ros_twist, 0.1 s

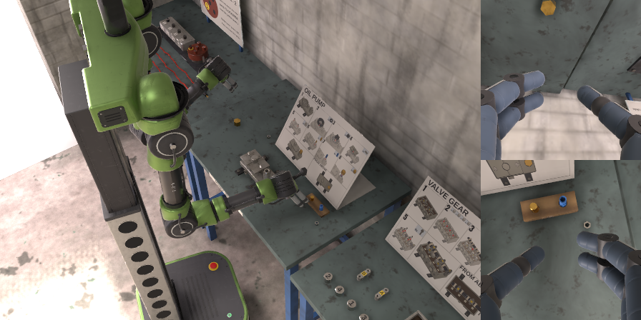R 483 -139 992, 45 5 -89, 14 -99 2, 31, tips 0 -25 145, 12 24 146, -12 24 146. L 399 445 1083, 39 27 -88, -44 89 8, 32, tips 0 25 145, 12 -24 147, -12 -24 147. Base. Camera 36 -1225 2517, 15 65 -75, 95 -30 -8

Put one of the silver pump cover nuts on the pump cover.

right_twist: {linear: {x: 0.024, y: -0.074, z: -0.119}, angular: {x: 0.03, y: -0.02, z: -0.08}}
right_gripper: {position: 0.032}
right_thumb: {thumb_x: 0.000, thumb_y: 0.000, thumb_z: 0.000}
right_index: {index_x: 0.000, index_y: 0.000, index_z: 0.000}
right_middle: {middle_x: 0.000, middle_y: 0.000, middle_z: 0.000}
left_twist: {linear: {x: 0.000, y: 0.000, z: 0.000}, angular: {x: 0.00, y: 0.00, z: 0.00}}
left_gripper: {position: 0.032}
left_thumb: {thumb_x: 0.000, thumb_y: 0.000, thumb_z: 0.000}
left_index: {index_x: 0.000, index_y: 0.000, index_z: 0.000}
left_middle: {middle_x: 0.000, middle_y: 0.000, middle_z: 0.000}
cmd_vel: {linear: {x: 0.000, y: 0.000}, angular: {z: 0.00}}
